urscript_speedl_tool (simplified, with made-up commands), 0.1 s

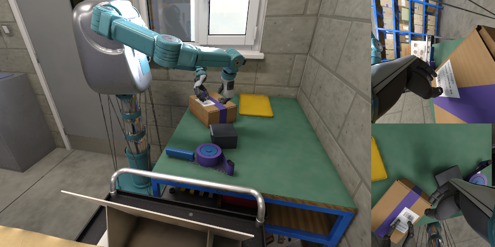R 166 382 954, -30 57 76, 20 82 -54, 20, tips 15 30 124, 21 64 125, 4 65 126. L 103 462 1108, 46 77 -44, 60 10 80, 32, tips 15 -24 124, 21 -71 125, 4 -70 125. Base. Camera 1409, -1 49 87, 100 3 0

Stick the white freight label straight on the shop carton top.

right: speedl(in_tool([0.000, 0.000, 0.000, 0.00, 0.00, 0.00]), a=5)
right: rq_move(202)
right: set_thumb([0.000, 0.000, 0.000])
right: set_index([0.000, 0.000, 0.000])
right: set_middle([0.000, 0.000, 0.000])
left: speedl(in_tool([0.014, 0.003, 0.029, 0.00, 0.00, 0.00]), a=5)
left: rq_move(170)
left: set_thumb([0.000, 0.000, 0.000])
left: set_index([0.000, 0.000, 0.000])
left: set_middle([0.000, 0.000, 0.000])
set_base([0.000, 0.000, 0.00])
